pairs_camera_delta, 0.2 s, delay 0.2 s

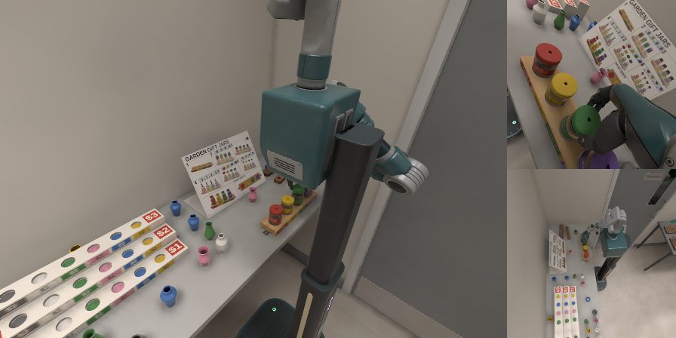R 214 86 1132, -4 85 52, -99 -10 8, 48, tips 15 16 124, 23 80 125, 6 79 125, -10 42 56, -22 42 51. Base. Camera 780, 3 -85 -53

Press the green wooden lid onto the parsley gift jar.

position x=-1 y=+10 z=+9 rotation rx=+0.0 ry=-0.4 rz=+0.7 grip=-15 thumb thumb_x=+4 thumb_y=+45 thumb_z=-17 index index_x=-2 index_y=-26 index_z=-6 middle middle_x=+0 middle_y=-23 middle_z=-7 ring ring_x=+0 ring_y=+0 ring_z=+0 little little_x=+0 little_y=+0 little_z=+0
